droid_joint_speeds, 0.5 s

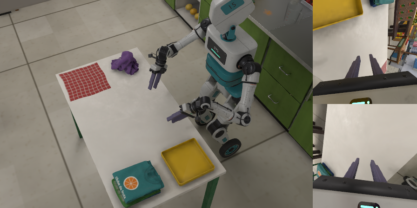R joints 53 14 -34 100 37 -106 -65, 570 -83 931, 43 20 -88, -83 -29 -48, 45. L joints 32 35 -15 110 49 -78 -76, 592 210 922, 64 -37 -67, 69 -11 72, 36. Torso joints 314. Base. Camera 1237 1257 2557, -29 -57 -77, -88 47 -1

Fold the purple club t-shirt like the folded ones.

[0.44, 0.43, -0.37, -0.38, 0.77, 0.02, -0.54, 0.62, 0.00, 0.00, 0.00, 0.00, 0.00, 0.00, 0.00, 0.72, 0.000, 0.000, 0.000, 0.000]
